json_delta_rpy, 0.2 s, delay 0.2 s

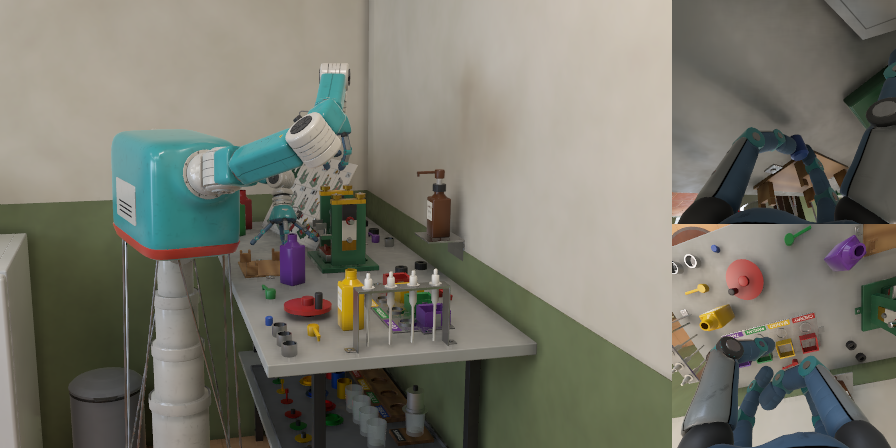R 309 -351 347, -1 0 -100, 97 26 -1, 31, tips 0 -21 123, -17 0 87, 0 23 123, -25 0 123. L 401 158 22, -10 -33 -94, 97 -26 -1, 126, tips 0 100 104, -6 0 111, 0 -99 106, -32 0 125. Base. Camera -678 -2239 646, 46 87 -21, 89 -47 0

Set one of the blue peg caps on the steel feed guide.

{"left": {"position": {"x": 0.0, "y": 0.0, "z": 0.4}}}
